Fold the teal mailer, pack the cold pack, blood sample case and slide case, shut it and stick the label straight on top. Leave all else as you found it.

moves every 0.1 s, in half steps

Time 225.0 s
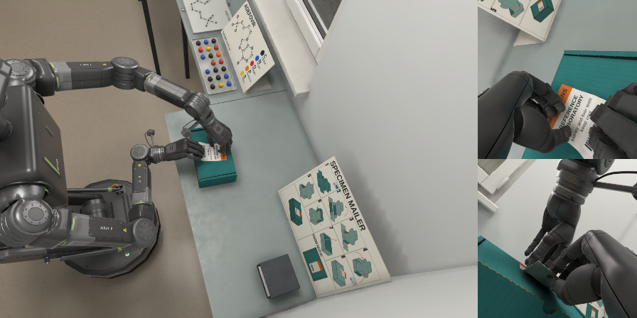C565 R491776383585552506551415512000t515541623i521550625m502549625r488544620l473549609e443764298 L506778389496600503412495548021t516471625i521436626m504435625r488435621l472433609e419734438

Rt501509497i499495498m500497498r500499500
R497498500500500500500t499500500i499501500m497500500r500500499 Lt499499500
Rt499499500i499502500m498501500r500501499l500502500 L497504500
Rt500499500i500502500m499502500r500502500l500503500
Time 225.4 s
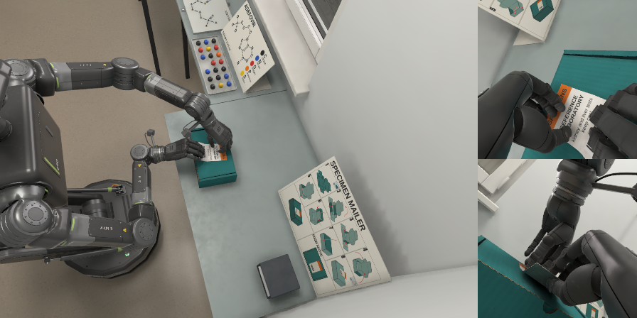C565 R491776383585553506552415512000t515538624i521551625m502550625r488546620l473549609e443764299 L506779389496600503412495548021t515471625i521436625m504435625r488435621l472433609e420734438

Rt500499499i500502500r500502500
Rt500498499i500503500m499503499r500503500l500503500 Lt499499500
Rt500497499i500503500r500503500l500503500
Ri500503500m500502500
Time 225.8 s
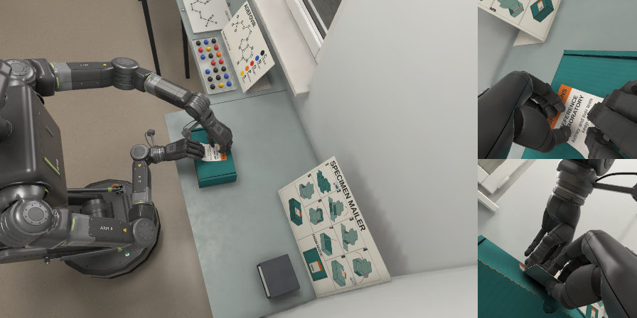C565 R491776383585553506552415512003t515535623i521554625m501553624r488549620l473553609e443764299 L506779389496600503412495548020t515471625i521436625m504435625r488435621l472433609e420735438

Lt499499499
Rt499497500i500504500m500506500r500505500l500506500
Rt499496500m501507500r499510501l500507500
Rt499494501i500505501m500507501l500507500 Li500499500
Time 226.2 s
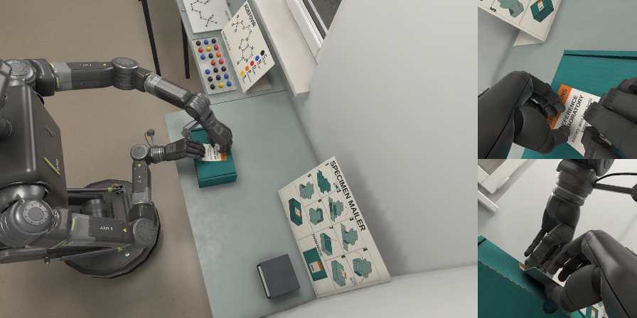C565 R490776383585552506552415512011t515532623i521558624m502558624r488554620l473558609e443764299 L506779389496600503412495548019t514470624i521436625m504435625r488435621l472433609e419735438

Rt499494501i500504501m502505501r500509501l500507500
Rt500493501i500506501m502505501r500508501l500507500 Lt501500500
Rt500494500m502504500
Rr500503500
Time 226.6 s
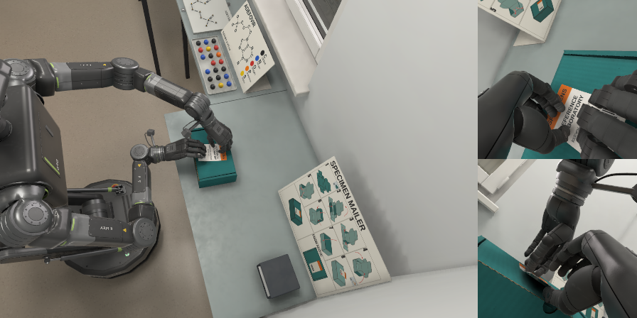C565 R490776384585552506552415512023t515526624i521564626m504564626r487564622l473566609e443764299 L506779389496600503412495548019t514470624i521436625m504436625r488435621l472433609e419735438

R499498498 Lt501501501m499500500
R492498494t499497501
R459496477
R429494458498496504500t498495501i500502500m500502500r500503500l500503500
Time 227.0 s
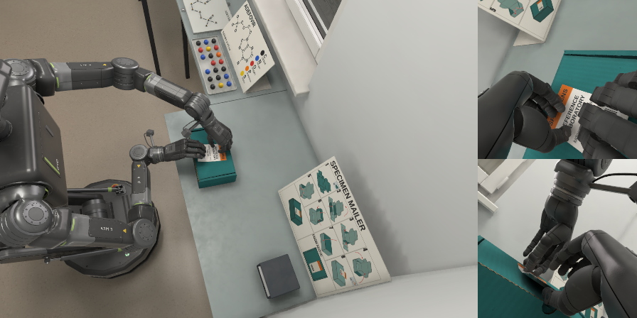C565 R489776382585552506551415512026t516524625i521565626m504566625r487566621l473567609e443764297 L506779389496600503413495548019t516471625i521437625m504436625r488435621l472433609e419735438

R439492445496488514500 Li500498501
R479490439495480525500t499494500i500503500m500503500r500503500l500503500e515482410 Li500497501m500499501
R507492438495476531500t498497500i500503500m500503500r500503500l500503500e527462397 Li500497501
R513490439495474534500t500501500i500503500m500503500
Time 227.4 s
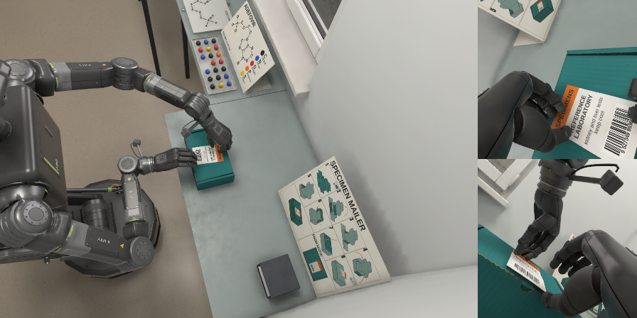C565 R482775371576564513561424521034t514519625i521569626m504569625r487569621l473571609e444762281 L506779389496600503412495548019t516471625i521437625m504436625r488435621l472433609e419735438

R510492441495474534500i500503500m500503500r500503500l500504500
R510490441496472532500i500503500m500503500r500503500 Li500496501m501498501
R508492442496472532500t501499500i500504500m500504500r500504500l499504500
R510492444494472532500e509420404 Li500495501
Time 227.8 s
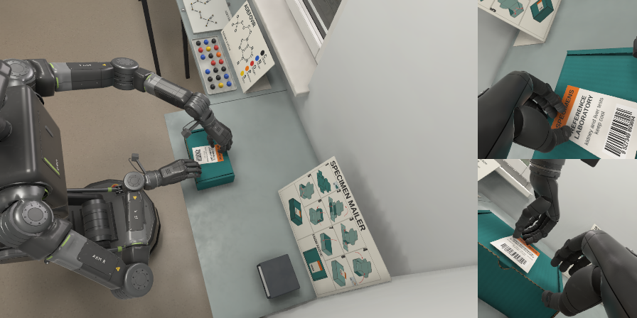C565 R483774360556580523571440535037t515521625i521573626m504573625r487573621l473575609e446751261 L506779389496600503412495548019t516471625i521437625m504437625r488435621l472433609e419735438

R517490453488472529500e511416421
R524488463484470524500e513416439 Lm500498501
R528488471483468523500e512418450 Li500495501
R528490471482468521500e511418461 Lm500497500
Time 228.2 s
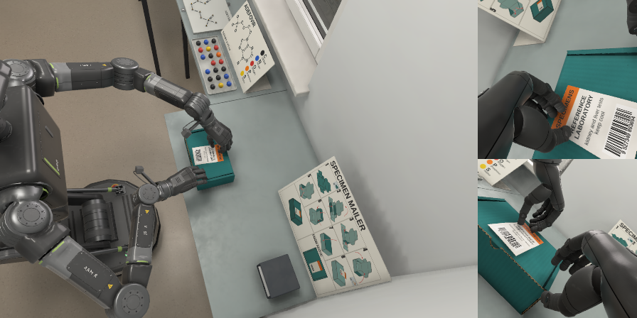C565 R486773352536590524571457555040t515520625i521574626m504575625r487575621l472577609e449735248 L506779389496600503412495548019t516471625i521437625m504437625r488435621l472433609e420735438

R529488469482468521500
R528488471482468521500 Lm499497501
R527488474482468521500
R529490475482468521500 Li500495502
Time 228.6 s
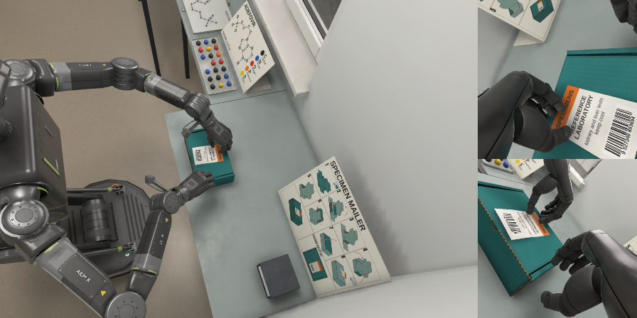C565 R492772346518597518562475574040t515520625i521574626m504575625r487575621l472577609e451720243 L506779389496600503412495548021t516471625i521436625m504435625r488435621l472433609e419735438

R528492486482466519500 Lm500499501
R527496498481466514500
R528500508479464513500 Li501495501
R526504512479466510500
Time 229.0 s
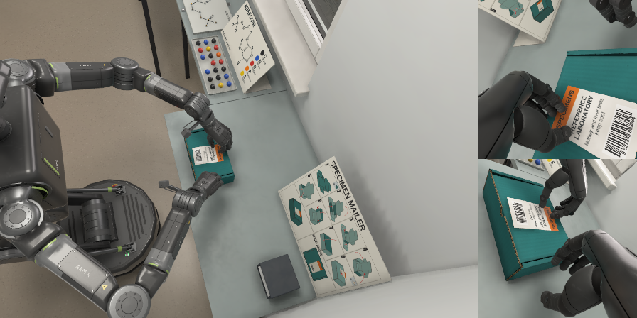C565 R497771344505600507545491589040t515520625i521574626m504575625r487575621l472577609e456712248 L506778389496600503412495548021t516471625i521436626m504435626r488435621l472433609e419735438

R519518528485472507500 Lm500500501
R509534540491480505500 Lm499500500
R502538533 Li500494501m499500500
R499528514497496500500 Lm500499500
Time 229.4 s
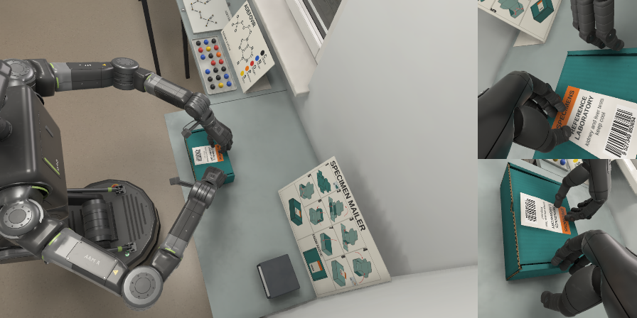C565 R500777350500600501532499595040t515520625i521574626m504575625r487575621l472577609e461713257 L506778389496600503413495548020t516471625i521436626m503435626r488435621l472433609e419735438

R498520501 Li500495500m501500500
R497516500
R497512500
R497510500
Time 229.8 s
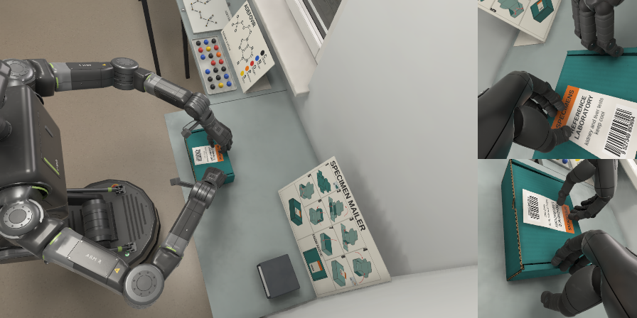C565 R500779350501600501531499595038t515520625i521574626m504573624r487575621l472577609e462715258 L506779389496600503412495548022t516471625i521434625m504435625r488435621l472433609e419735438

Li500498501
hold
Ri499501500m500503502
L495498497i500498501
Ri499502500m500504502 L491490487i500499501
Rm500505502 L479486482
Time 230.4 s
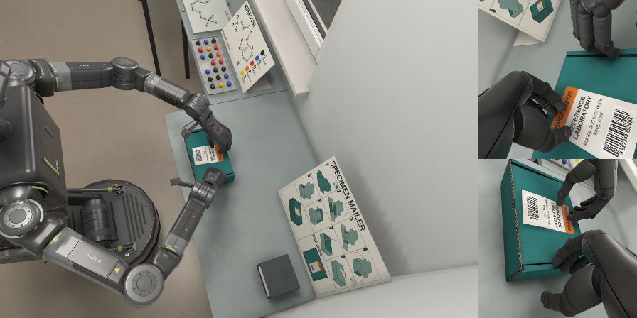C565 R500779350501600501531498595038t515520625i521574625m504572624r487575621l472577609e461715258 L505778388496600503412495548022t516471625i521433626m504435625r488435621l472433609e419735438

L460490482i500502500
Rm500506503 L441496487i500503499
Rm500507503 L435500490
L448506492
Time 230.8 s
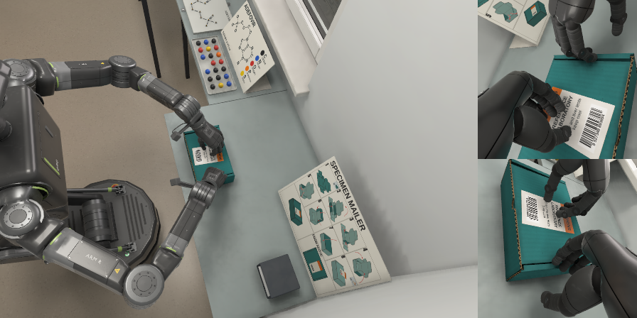C565 R500779350501600501531498595039t515519625i520575625m504572625r487575621l472577609e461715258 L496777385496600503412495548021t516471625i521436626m504435625r488435621l472433609e415737442

L472516495
Ri501500500m499507502 L492518499
Rm499508502
Ri501499500 L498500501
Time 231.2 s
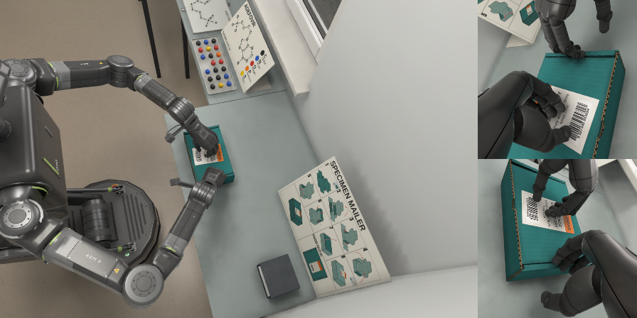C565 R500779350501600501531499595039t515519625i521575625m504573625r487575621l472577609e461715258 L493779384496600503412495548019t516471625i521437625m504436625r488435621l472433609e413739443

L498490501
L476486497
Rm499508503 L440490489
Rm499509503 L427504486e471512531
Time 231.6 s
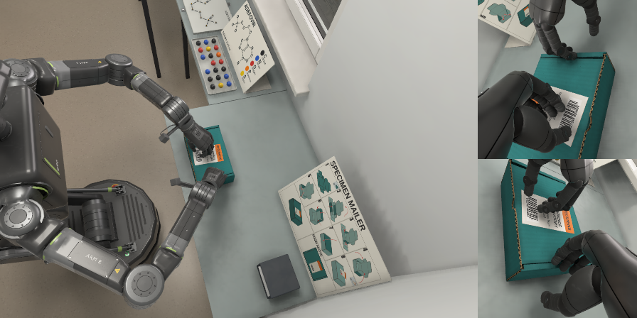C565 R500779350501600501531498595039t515519625i522575625m504573625r487575621l472577609e461715258 L486778382496600503412495548020t516471625i521436625m504436625r488435621l472433609e412739446

Ri499499500 L454516493
L486516499
Ri499498500m500510503 L500510500
L498508513
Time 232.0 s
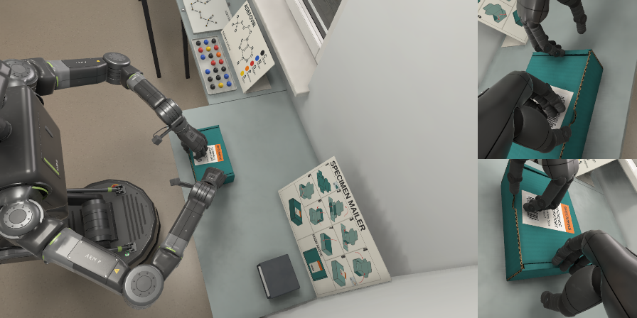C565 R500779350501600501532499595040t515519625i521575626m504574625r487575621l472577609e461715258 L482779382496600503412495548020t515471625i521436625m504436625r488435621l472433609e409740448

L495506534t500499499
L510506545
Ri500497499 L537504539t498501500m499500500
L561502527
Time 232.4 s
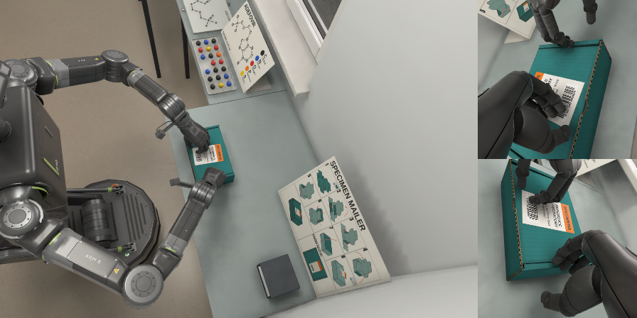C565 R500779350501600501532499595040t515519625i521575625m504574625r487575621l472577609e461715258 L486779388496600503412495548018t515471624i521438625m504437625r488435621l472433609e408740450

L572502519i500497501
L573500516m500498501
Ri500497500m500510503 L571500518i500496501
L561500503i499495501
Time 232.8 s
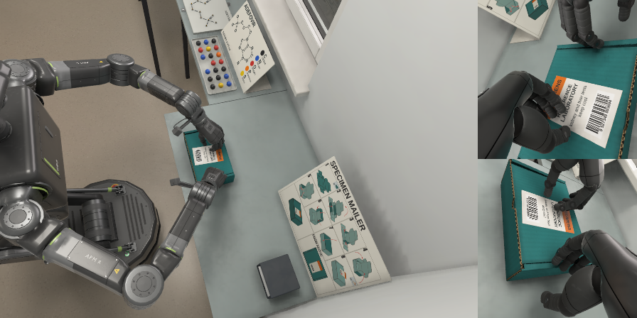C565 R500779350501600501532499595040t515519625i521575625m504574625r487575621l472577609e462715258 L498779390495600503413495548018t515471624i521438625m504437625r488435621l472433609e415737444

Rm500511503 L544502475m500497501
L520502450t501500500i500495501
L501504443
L478504453i501495501
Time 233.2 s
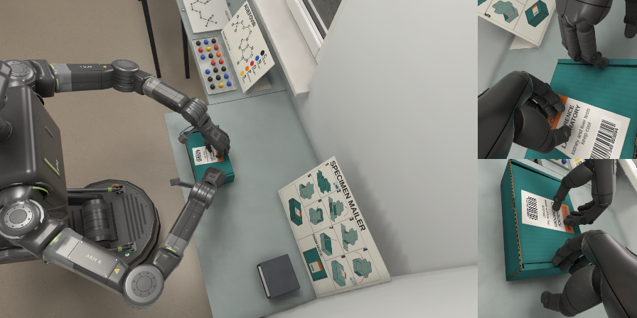C565 R500779350501600501532498595039t515519625i521575625m504573625r487575621l472577609e461715258 L503779382496600503412495548020t515471624i521435625m504435625r488435621l472433609e420736437

L452506470e486510515
Ri499497499m500512502 L435508483
L426508488
Ri499496499 L426508488i500502500
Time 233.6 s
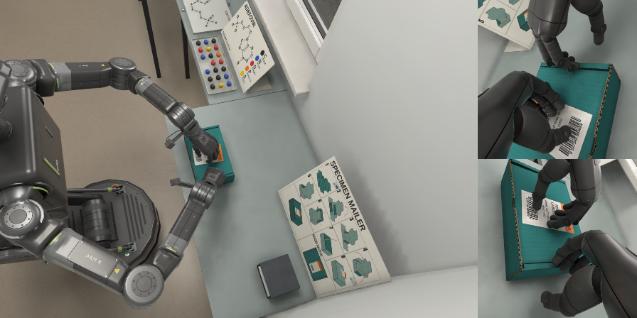C565 R500779350501600501532499595040t515519625i521575625m504574625r487575621l472577609e461715258 L493779378497600503412496548023t515471624i521432626m504434626r488435621l472433609e416738441

Rm500512503 L429510488i500503500m500501500
Ri499496500 L444508490i500503500
L466506495i500503500m500501500
hold
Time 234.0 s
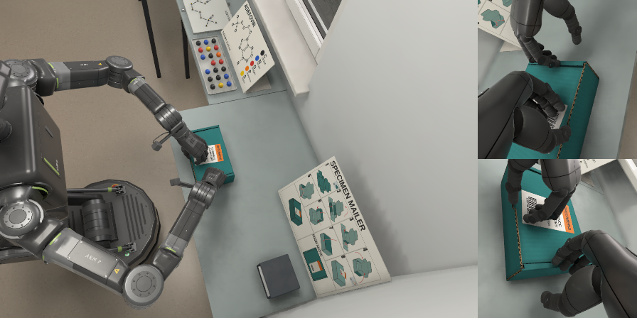C565 R500779350501600501532499595040t515519625i521575625m504574625r487575621l472577609e461715258 L483779376497600503412496548021t515471624i521435626m504435626r488435621l472433609e412741444

Ri499495500m500512503
Li500502499
Rm500513503
hold
R497506500i500495499 L498500504
R497482500 L498478504
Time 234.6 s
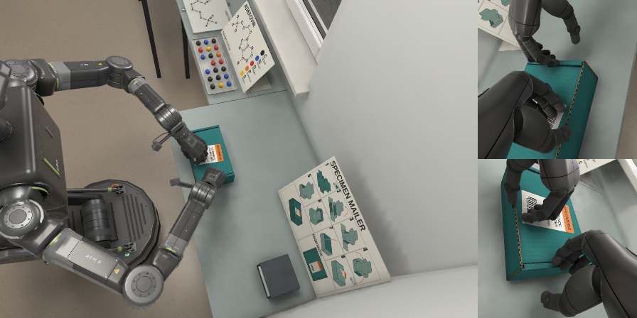C565 R500779350501600501532499595040t515519625i521575626m504575626r487575621l472577609e461715258 L483779376496600503412495548020t515471624i521437625m504436625r488435621l472433609e412741444

R499458496498502501500t500498500i500496499m500515503r500502500l500502500e500474494 L498454510t500503500i501497500m500497500r500497500l500498500
R502450475500514500500t500497499i499498499m500513501 L493450535500494500500i500497500
R504460446502528499500i500505500m500496498r500502500l500502500 L484464564499488498500i500496500m500497500l500498500
R506470428503536497500t500496500i500508501r500503500l500504500 L479478585499484498500t500504500i500496500m500496500r500496500l500496500
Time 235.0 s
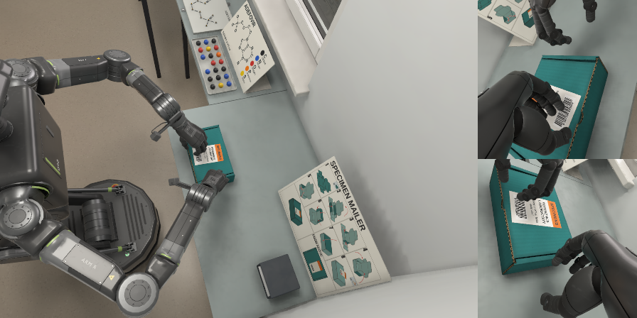C565 R501772343501600501543498590047t515517624i521574625m504585627r487577621l472579609e459710253 L481772384496600502410495543026t515474624i521433625m504433625r488432621l472430609e410738449

R509470428505538496500t500495500i500508500m500495498r500505500l500505500 L480480589499486498500t500503500m500497500r500497500l500497500
R511472427505538496500i500506500r500505500l500505500 L483482590499486498500t500505500i500495500m500495500r500495500l500495500e452482555
R512474429503538497500i500503500m500500499r500503500l500502500 L484482588500486497500t500503500i500497500m500498500r500498500l500497500
R511474427504536499500t500496500i500504500m500502500r500504500l500503500 L483480590500484497500t500506500i500494500m500495500r500495500l500494500
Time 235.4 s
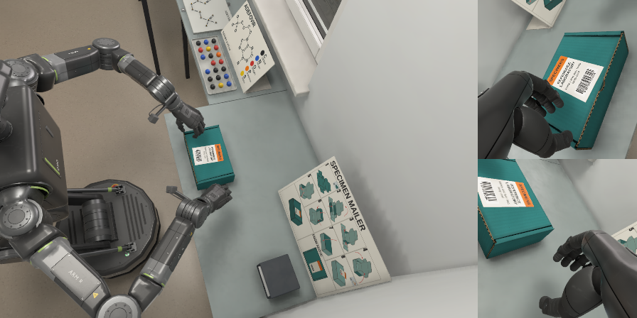C565 R504766329504600504564495576054t515512624i521582625m504582625r487582621l472584609e451708241 L478768402498600502406497534035t515478624i521428625m504428625r488428621l472425609e400735460

R507474432504534499500l501502500 L480480589499484498500t500503500i500498500m500498500r500498500l500498500
R504484456502522499500m500502500 L480482589499484498500t500506500i500494500m500494500r500494500l500494500
R501492483l500501500 L481482588499486498500t500502500i500498500m500498500r500498500l500498500
R500498500500502500500 L483482590502486499500t500506500i500494500m500494500r500493500l500495500
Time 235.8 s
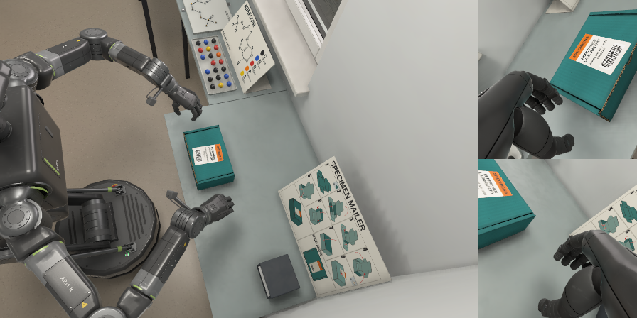C565 R505764321505600505574493567060t515509624i521584625m504584625r487585621l473587609e446707235 L474765419499600501403499524045t515483624i521423625m504423625r488423621l472420609e389732468

L483482590500484500500t500502500i500498500m500498500r500498500l500498500
L481482588499484498500t500507500i500493500m500493500r500493500l500493500
L482482582499486498500l500495500
L488486556
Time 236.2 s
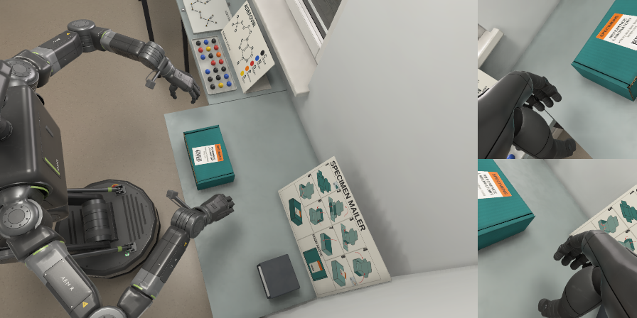C565 R505764321505600505574493567060t515509624i521584625m504584625r487585621l472587609e446707235 L471761436500600500401500515058t515490624i521416625m504416625r487416621l472413609e379728473

R497498500 L493494522502496499500
L498498501
hold
hold
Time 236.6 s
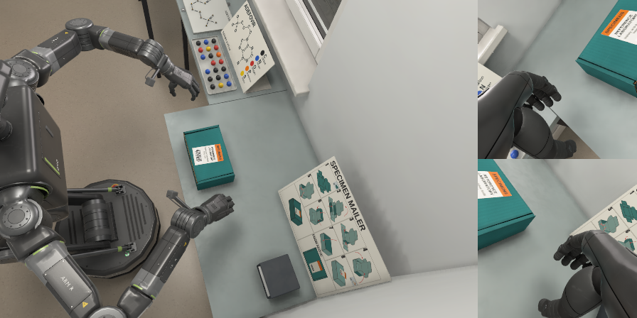C565 R505764321505600505574493567060t515509624i521584625m504584625r487585621l472587609e446707235 L471761437500600501401500514060t515491624i521416625m504416625r487415621l472413609e378728474

hold
hold
R497498503 L498498501
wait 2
R497498500 L497498500
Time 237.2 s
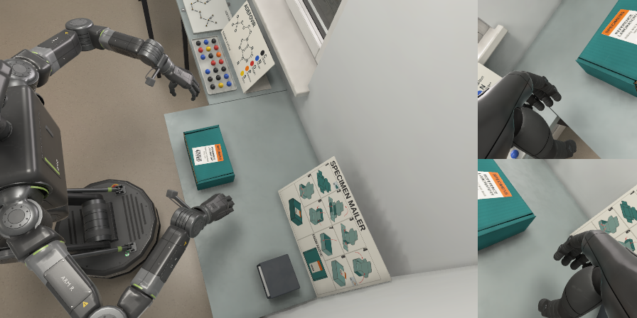C565 R505764322505600505574493567060t515509624i521584625m504584625r487585621l472587609e446707235 L471761437500600501401500514060t515491624i521416625m504416625r487415621l472413609e378728474

hold
hold
hold
hold
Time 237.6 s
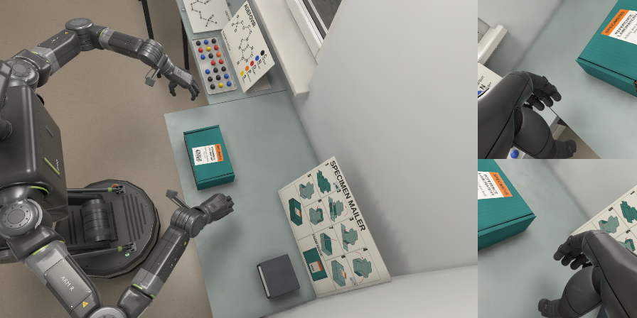C565 R505764322505600505574493567060t515509624i521584625m504584625r487585621l472587609e446708235 L471761437500600501401500514060t515491624i521416625m504416625r487415621l472413609e378728474

hold
hold
hold
hold
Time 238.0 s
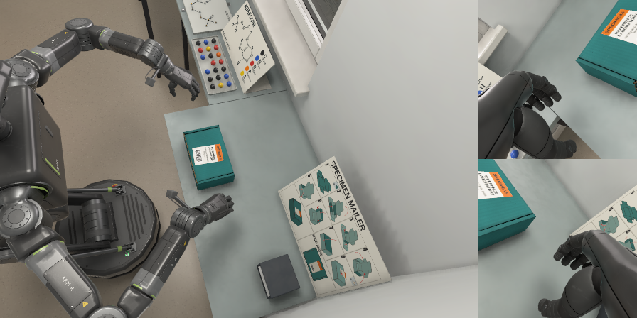C565 R505764322505600505574493567060t515509624i521584625m504584625r487585621l472587609e446708235 L471761437500600501401500514060t515491624i521416625m504416625r487415621l472413609e378728474

done
